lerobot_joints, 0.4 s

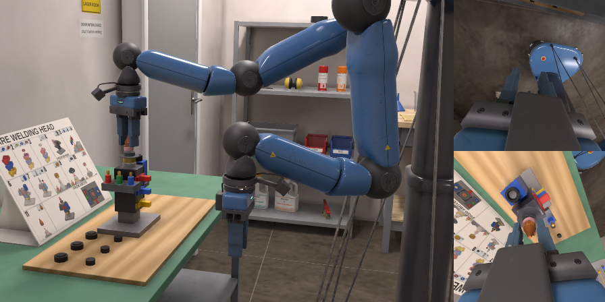R joints -24 54 52 0 -106 138, 659 38 1112, 0 0 -100, -91 41 0, 29. L joints 27 -17 129 0 -112 -27, 291 325 969, 0 0 -100, 0 -100 0, 37. Torso joints 801. Base. Camera 75 1351 1395, 23 -95 -21, -97 -24 3
{"right_j1.pos": -23.7, "right_j2.pos": 54.3, "right_j3.pos": 51.7, "right_j4.pos": -0.1, "right_j5.pos": -106.0, "right_j6.pos": 138.1, "right_grip.pos": 31, "left_j1.pos": 27.4, "left_j2.pos": -17.0, "left_j3.pos": 129.0, "left_j4.pos": 0.1, "left_j5.pos": -112.0, "left_j6.pos": -27.2, "left_grip.pos": 40, "t1.pos": 801.3, "forward.pos": 0.0, "left.pos": 0.0, "turn_left.pos": 0.0}

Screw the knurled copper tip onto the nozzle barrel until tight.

{"right_j1.pos": -23.6, "right_j2.pos": 54.1, "right_j3.pos": 53.8, "right_j4.pos": 0.0, "right_j5.pos": -107.5, "right_j6.pos": 138.1, "right_grip.pos": 31, "left_j1.pos": 27.4, "left_j2.pos": -17.0, "left_j3.pos": 129.0, "left_j4.pos": 0.1, "left_j5.pos": -112.0, "left_j6.pos": -27.2, "left_grip.pos": 40, "t1.pos": 801.4, "forward.pos": -0.1, "left.pos": -0.1, "turn_left.pos": 0.0}
